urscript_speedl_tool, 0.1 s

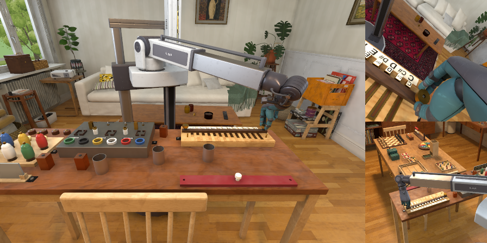R 378 358 713, 0 100 0, 3 0 100, 21, tips 16 27 122, 24 63 123, 7 64 123, -9 32 78, -18 32 70. Base. Camera 426, 1 44 90, 100 -2 0

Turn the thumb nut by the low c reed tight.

speedl(in_tool([0.000, 0.000, 0.000, 0.05, 0.00, 0.99]), a=5)
rq_move(244)
set_thumb([0.005, 0.022, -0.011])
set_index([-0.003, -0.018, -0.004])
set_middle([0.000, -0.012, -0.007])
set_ring([0.000, 0.000, 0.000])
set_little([0.005, -0.005, -0.012])
set_base([0.000, 0.000, 0.00])
